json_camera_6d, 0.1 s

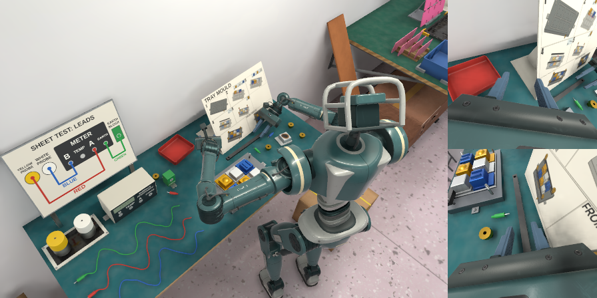R 175 -82 1798, -58 80 14, -69 -58 44, 36. L -76 -52 1626, -10 -27 96, 99 -6 8, 53. Base. Camera 1362, 4 -64 -77
{"right": {"position": [0.175, -0.082, 1.798], "rotation": [-0.434, -0.161, -0.886, -0.686, -0.579, 0.441], "gripper": 0.036}, "left": {"position": [-0.076, -0.052, 1.626], "rotation": [-0.034, -0.961, -0.276, 0.995, -0.060, 0.084], "gripper": 0.053}, "base": [0.000, 0.000, 0.000]}

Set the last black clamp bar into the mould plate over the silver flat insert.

{"right": {"position": [0.163, -0.064, 1.801], "rotation": [-0.434, -0.161, -0.886, -0.685, -0.580, 0.441], "gripper": 0.036}, "left": {"position": [-0.076, -0.052, 1.626], "rotation": [-0.034, -0.961, -0.276, 0.995, -0.059, 0.084], "gripper": 0.053}, "base": [0.000, 0.000, 0.000]}
